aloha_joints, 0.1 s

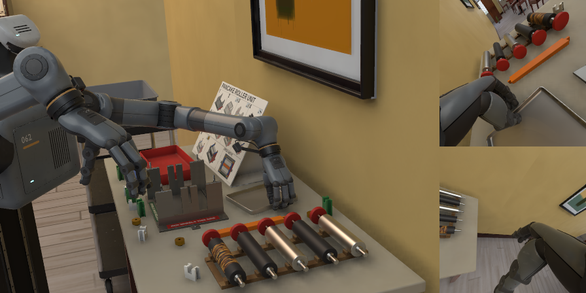R joints 74 95 -46 108 90 -78 35, 580 -352 337, 0 0 -100, 100 0 0, 96, tips 17 -13 122, 29 106 123, 6 107 125, -18 107 121. L joints 45 63 -42 84 86 -62 -22, 650 314 13, -7 7 -100, -71 70 10, 15, tips 17 -31 124, 25 -61 125, 6 -63 125, -14 -63 121. Torso joints 610. Base. Camera 1105 -1080 666, -39 87 -31, 92 38 -8
[0.790, 1.100, -0.733, 1.474, 1.503, -1.076, -0.392, 0.15, 0.017, -0.031, 0.124, 0.025, -0.061, 0.125, 0.006, -0.063, 0.125, -0.014, -0.063, 0.121, 1.288, 1.658, -0.796, 1.883, 1.573, -1.370, 0.612, 1.00, 0.017, -0.013, 0.122, 0.029, 0.106, 0.123, 0.006, 0.107, 0.125, -0.018, 0.107, 0.121, 0.610, 0.000, 0.000, 0.000]

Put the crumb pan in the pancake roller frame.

[0.791, 1.099, -0.733, 1.472, 1.504, -1.076, -0.393, 0.05, 0.017, -0.037, 0.124, 0.024, -0.056, 0.125, 0.006, -0.058, 0.125, -0.014, -0.058, 0.121, 1.288, 1.657, -0.796, 1.882, 1.573, -1.370, 0.612, 1.00, 0.017, -0.013, 0.122, 0.029, 0.106, 0.124, 0.006, 0.107, 0.125, -0.018, 0.107, 0.121, 0.610, 0.000, 0.000, 0.000]
